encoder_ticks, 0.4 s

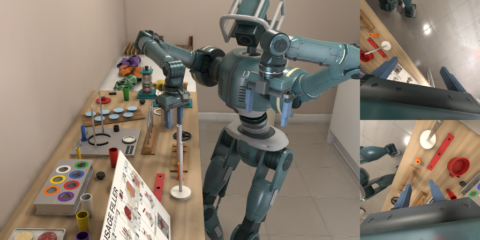R joints 117 21 -103 99 -65 84 -14, 415 -40 228, -1 -1 -100, 100 -4 -1, 45. L joints -21 129 44 92 -52 103 -152, 400 338 389, 0 0 -100, 0 100 0, 110. Torso joints 406. Base. Camera 1225 862 826, -61 -66 -43, -73 68 1
3382,2285,871,3175,1308,3003,1888,45,1809,3517,2545,3094,1453,3218,321,110,406,0,0,2048

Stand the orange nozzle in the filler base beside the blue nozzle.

3306,2219,837,3160,1242,2931,1919,48,1808,3517,2545,3093,1453,3217,320,110,406,0,0,2048
